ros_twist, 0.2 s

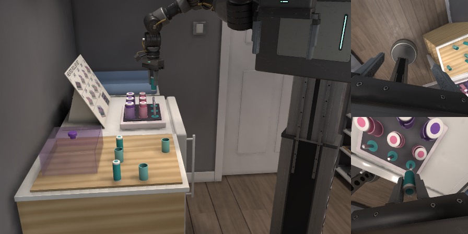R -78 -753 167, 1 1 -100, -21 -98 -1, 24. L 457 -8 480, 0 0 -100, 0 -100 0, 110. Base. Camera 1235 196 622, -79 -49 -37, -53 85 0

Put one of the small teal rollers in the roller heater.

right_twist: {linear: {x: -0.010, y: -0.011, z: -0.025}, angular: {x: 0.00, y: 0.00, z: 0.00}}
right_gripper: {position: 0.000}
left_twist: {linear: {x: 0.000, y: 0.000, z: 0.000}, angular: {x: 0.00, y: 0.00, z: 0.00}}
left_gripper: {position: 0.110}
cmd_vel: {linear: {x: 0.000, y: 0.000}, angular: {z: 0.00}}
